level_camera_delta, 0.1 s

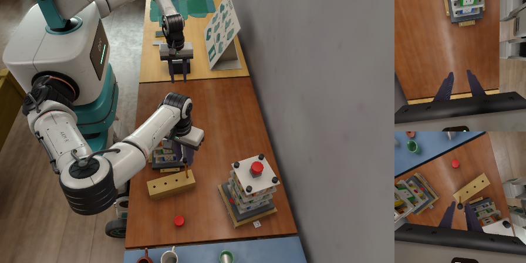R -50 751 460, 2 100 -2, -89 3 45, 30. L -88 752 867, 0 100 0, -100 0 -8, 41. Base. Camera 931, -1 79 61, 100 1 0

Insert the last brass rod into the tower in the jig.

R500501500500500500483 L500500500 B500500500
